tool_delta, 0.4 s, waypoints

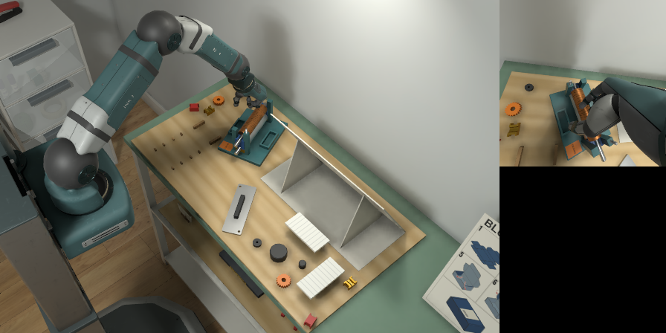R -48 1318 1289, -41 89 19, 91 39 17, 20, tips 15 22 125, 16 71 126, 6 43 74. Base. Camera 1467, -2 78 62, 100 2 0

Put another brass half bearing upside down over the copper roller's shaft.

R518486530490480455499t500500500i500500500m500500500 B500500500
